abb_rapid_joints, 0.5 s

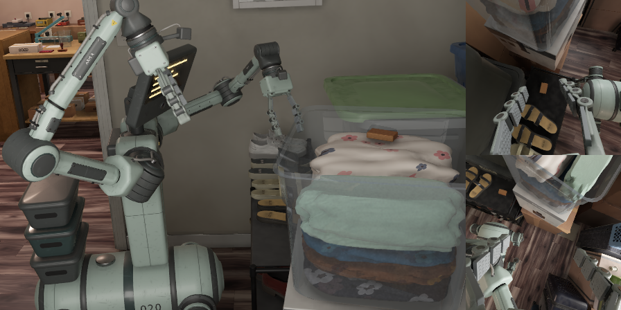R joints 52 136 9 101 143 -115 15, 194 -390 583, 41 0 -91, 1 -100 0, 116. L joints 98 34 -59 102 -76 93 4, 507 15 398, 16 -46 -87, -94 -34 0, 63. Torso joints 276. Camera 167 -1488 898, 11 93 -35, 99 -13 -4
T_ROB_R: MoveAbsJ [52.1,135.5,8.5,101.1,143.3,-115.2,15.0], vmax, fine, tool0;
T_ROB_R: g_MoveTo 116.0;
T_ROB_L: MoveAbsJ [97.8,33.9,-58.9,102.1,-76.2,93.5,3.8], vmax, fine, tool0;
T_ROB_L: g_MoveTo 63.2;
Set_torso [275.8];

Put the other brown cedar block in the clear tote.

T_ROB_L: MoveAbsJ [82.7,38.2,-60.7,105.2,-78.7,87.3,-19.4], vmax, fine, tool0;
